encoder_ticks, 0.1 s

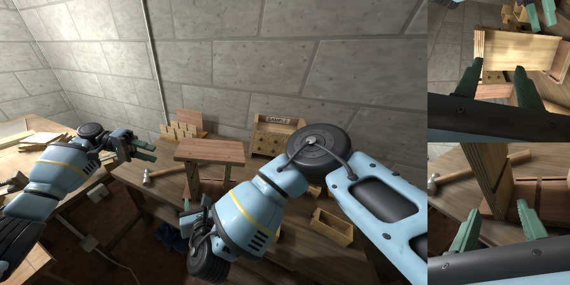R joints 123 -1 -131 115 13 -90 -47, 503 34 882, 92 18 -34, 20 -98 0, 50. L joints 88 28 -34 55 124 -100 8, 589 173 1027, -26 -94 -22, 15 19 -97, 44. Torso joints 406. Base. Head -4 35. Camera 202 -7 1330, 82 -6 -57, -7 -100 0
3446,2035,558,3353,2195,1029,1510,50,3051,2363,1661,2676,3454,910,2137,44,406,0,0,2048,2000,2441

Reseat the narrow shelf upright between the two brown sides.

3446,2035,558,3353,2195,1029,1510,50,3005,2371,1700,2723,3497,973,2198,44,406,0,0,2048,2002,2441
